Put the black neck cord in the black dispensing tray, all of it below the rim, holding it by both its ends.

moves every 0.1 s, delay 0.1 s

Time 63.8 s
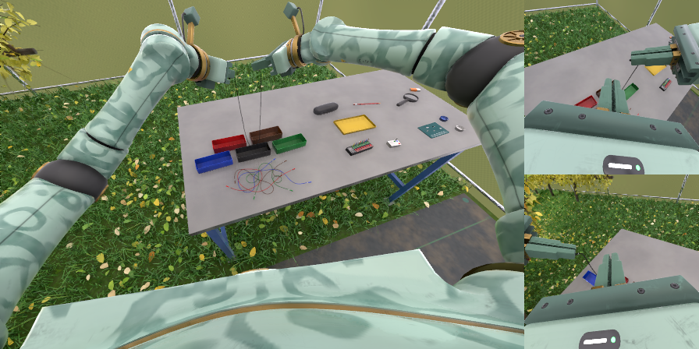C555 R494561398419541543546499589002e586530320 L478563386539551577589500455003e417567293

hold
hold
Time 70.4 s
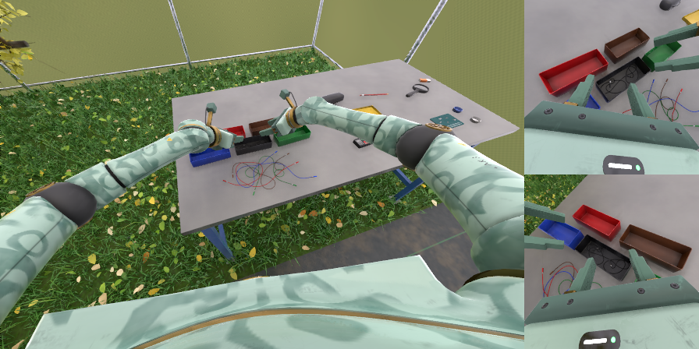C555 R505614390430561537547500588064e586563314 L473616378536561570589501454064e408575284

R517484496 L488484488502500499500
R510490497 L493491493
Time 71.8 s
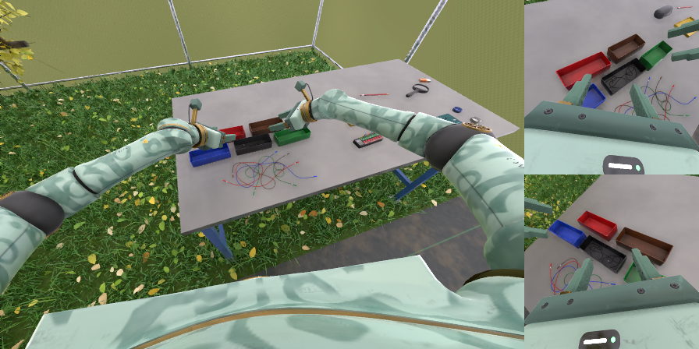C555 R513607389428558538546500589070e596561311 L467609373537559572589500454070e400573279

hold
hold
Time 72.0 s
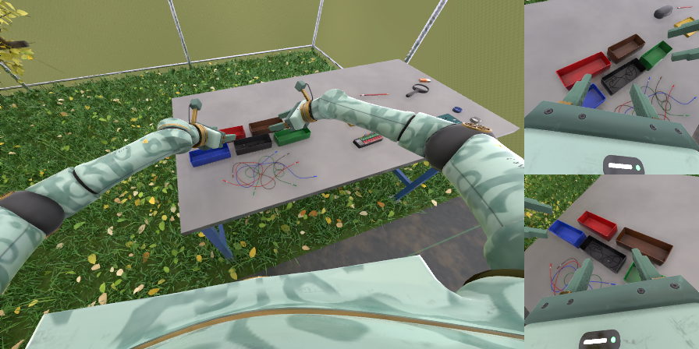C555 R513607389428558538546500589070e595561311 L467609373537559572589500454070e400573279

hold
hold
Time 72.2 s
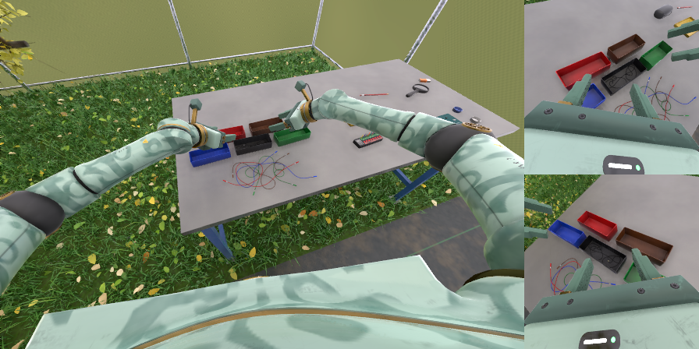C555 R513607389428558538546500589070e595561311 L467609373537559572589500454070e400573279

hold
hold
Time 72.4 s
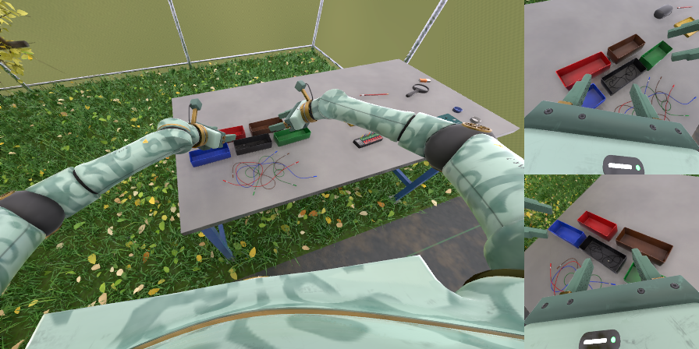C555 R513607389428558538546500589070e595561311 L467609373537559572589500454070e400573279

hold
hold
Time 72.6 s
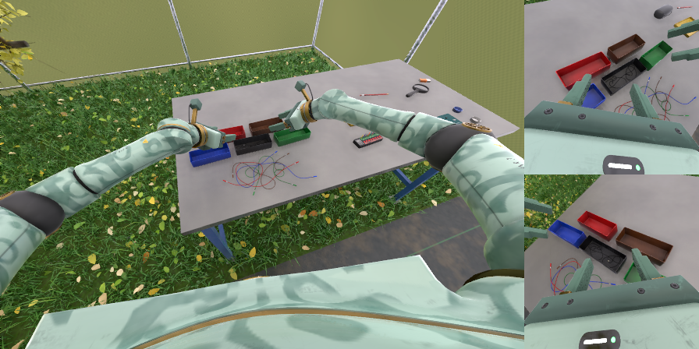C555 R513607389428558538546500589070e595561311 L467609373537559572589500454070e400573279

hold
hold
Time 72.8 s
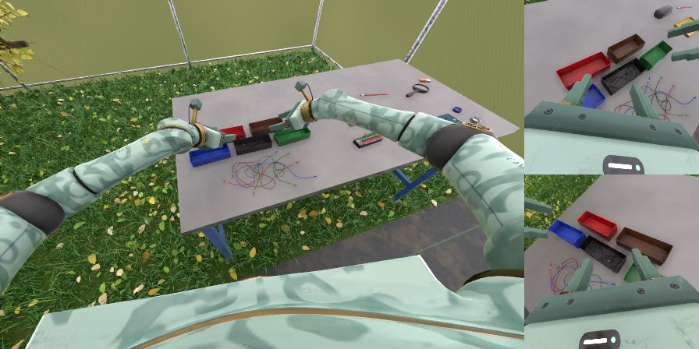C555 R513607389428558538546500589070e595561311 L467609373537559572589500454070e400573279

hold
hold
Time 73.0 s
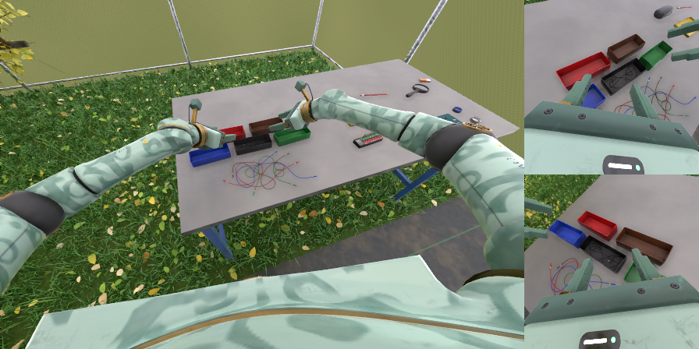C555 R513607389428558538546500589070e595561311 L467609373537559572589500454070e400573279

hold
hold
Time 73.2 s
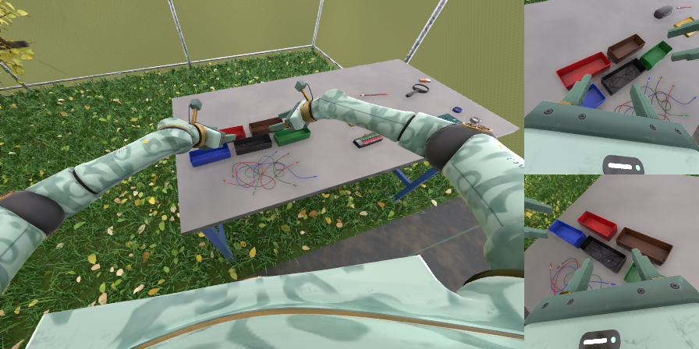C555 R513607389428558538546500589070e595561311 L467609373537559572589500454070e400573279

done
